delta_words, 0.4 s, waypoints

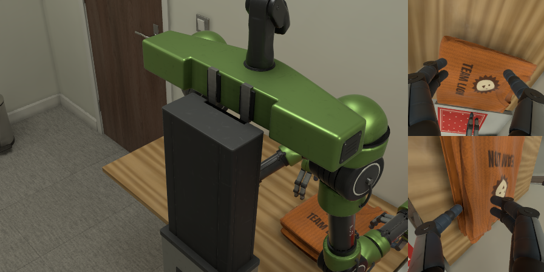R 582 1209 1148, -46 72 51, -48 -69 54, 50, tips 0 -34 146, 12 33 147, -12 33 147. L 363 1142 1313, -1 100 0, 63 0 78, 100, tips 0 59 146, 12 -58 147, -12 -58 146. Base. Camera 2109, 0 58 82, 100 0 0

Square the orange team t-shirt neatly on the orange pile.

R right 79 down 5 away 68 tipaway 5 cw 1 tipleft 4t500500500i500500500m500500500 L right 0 open 1t500501500i500500500m500500501 B500500500
